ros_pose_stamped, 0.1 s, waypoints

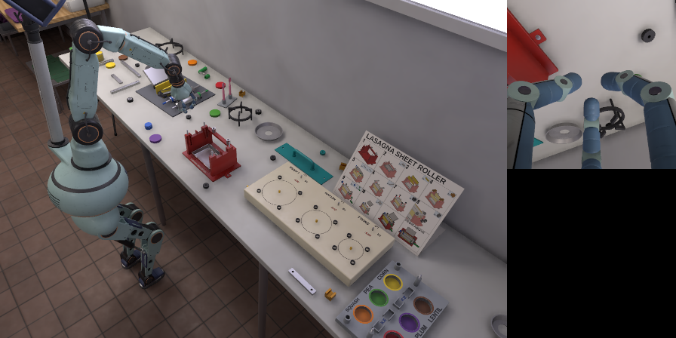R 408 -100 172, 21 5 -98, 85 48 21, 24, tips 0 -20 146, 18 10 147, -17 10 147. Base. Camera -470 -1411 1250, 51 51 -69, 70 -71 0
pose: {position: {x: 0.4083, y: -0.0996, z: 0.1721}, orientation: {x: 0.503, y: 0.857, z: 0.077, w: 0.079}}
gripper: {position: 0.0242}
thumb: {thumb_x: 0.0000, thumb_y: -0.0202, thumb_z: 0.1465}
index: {index_x: 0.0176, index_y: 0.0098, index_z: 0.1466}
middle: {middle_x: -0.0173, middle_y: 0.0100, middle_z: 0.1468}
base: {forward: 0.0000, left: 0.0000, turn_left: 0.000}

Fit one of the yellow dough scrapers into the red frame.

pose: {position: {x: 0.4406, y: -0.0226, z: 0.1735}, orientation: {x: 0.425, y: 0.899, z: 0.083, w: 0.061}}
gripper: {position: 0.0243}
thumb: {thumb_x: 0.0000, thumb_y: -0.0200, thumb_z: 0.1464}
index: {index_x: 0.0176, index_y: 0.0097, index_z: 0.1466}
middle: {middle_x: -0.0163, middle_y: 0.0096, middle_z: 0.1461}
